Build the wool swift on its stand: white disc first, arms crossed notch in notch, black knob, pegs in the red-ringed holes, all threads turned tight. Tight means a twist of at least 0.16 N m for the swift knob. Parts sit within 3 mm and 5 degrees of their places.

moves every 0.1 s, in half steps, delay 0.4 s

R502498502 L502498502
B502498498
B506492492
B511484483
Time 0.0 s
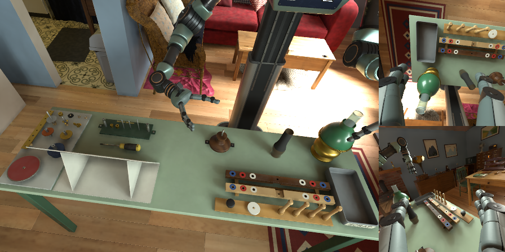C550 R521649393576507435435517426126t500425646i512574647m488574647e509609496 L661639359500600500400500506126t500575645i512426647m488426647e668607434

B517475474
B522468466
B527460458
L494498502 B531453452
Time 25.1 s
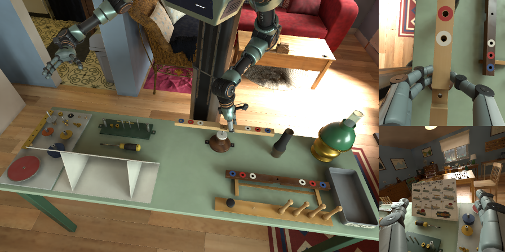C550 R372649451522507403404517479126t500425646i512574647m488574647e422610540 L560694414533594496489500401026t500521644i512478645m488478646e587610475

L508502496506498504500
L508504496506496504500
L506508496
L502510498502500502500
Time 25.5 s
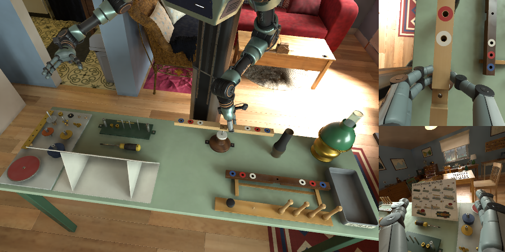C550 R372649451522507403404517479126t500425646i512574647m488574647e422610540 L560694415533594496489500401026t500521644i512478645m488478646e587610474

L502508498
L502506500
L502506502
L500506500
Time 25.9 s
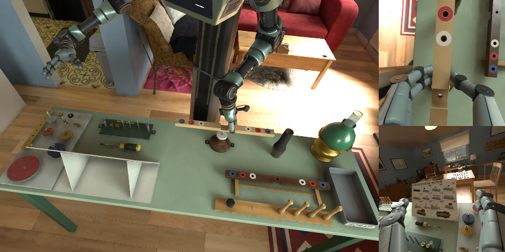C550 R372649451522507403404517479126t500425646i512574647m488574647e422610540 L561695414532595499490503401026t500521644i512478645m488478646e591611471

L500506500
L502508500
L502510500
L502512498
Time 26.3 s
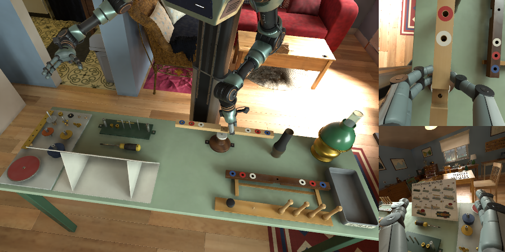C550 R372649451522507403404517479126t500425646i512574647m488574647e422610540 L561697414531595500490503401026t500521644i512478645m488478646e591611470

L502512500
L502510500
L502510500
L502510498
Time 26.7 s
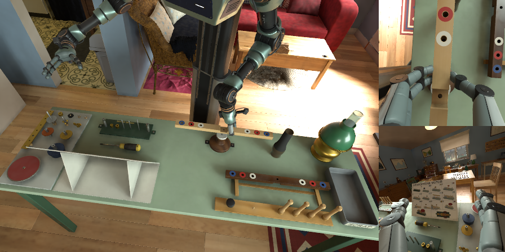C550 R372649451522507403404517479126t500425646i512574647m488574647e422610540 L561699414531595500490503401026t500521644i512478646m488478646e590612470

L502512498
L502512498
L502512500
L502510500
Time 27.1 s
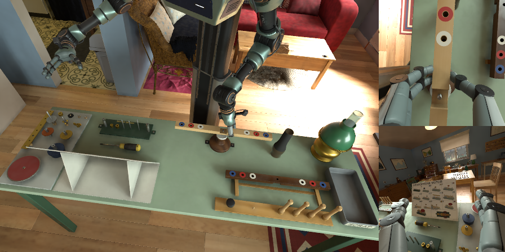C550 R372649451522507403404517479126t500425646i512574647m488574647e422610540 L561701414531595500490503401026t500521644i512478646m488478646e589612469

L502508498
L502506498
hold
hold
